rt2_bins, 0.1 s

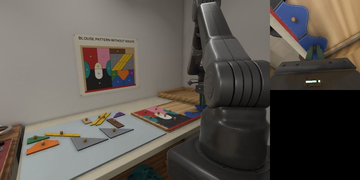R 408 -446 853, 0 0 -100, 88 -47 0, 12. Base. Camera -90 387 1128, 83 -53 -18, -55 -84 -4

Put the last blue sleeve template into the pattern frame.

0 128 128 126 128 128 128 255 128 128 128
